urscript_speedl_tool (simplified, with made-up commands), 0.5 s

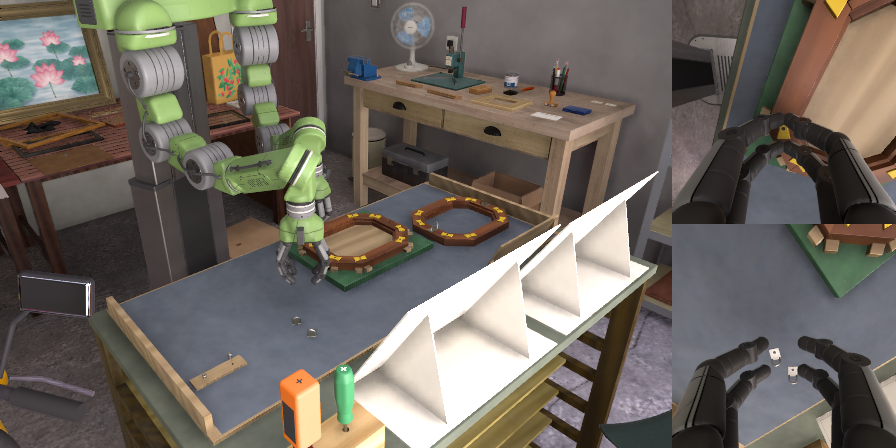R -81 649 1012, 0 100 0, 100 0 0, 32, tips 19 -24 147, 18 23 146, -18 24 146, -18 -24 147. L -73 683 1304, 0 100 0, 88 0 -48, 0, tips 18 5 146, 18 -6 146, -18 -6 146, -18 6 146. Base. Camera 1633, -1 46 89, 100 2 0

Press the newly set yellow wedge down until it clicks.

right: speedl(in_tool([0.002, -0.001, -0.001, 0.00, 0.00, 0.00]), a=5)
right: rq_move(190)
right: set_thumb([0.000, 0.000, 0.000])
right: set_index([0.000, 0.000, 0.000])
right: set_middle([0.000, 0.000, 0.000])
right: set_ring([0.000, 0.000, 0.000])
left: speedl(in_tool([0.001, -0.002, 0.040, 0.00, 0.00, 0.00]), a=5)
left: rq_move(255)
left: set_thumb([0.000, -0.025, -0.020])
left: set_index([0.000, 0.034, -0.032])
left: set_middle([0.000, 0.033, -0.033])
left: set_ring([0.000, -0.032, -0.033])
set_base([0.000, 0.000, 0.000])
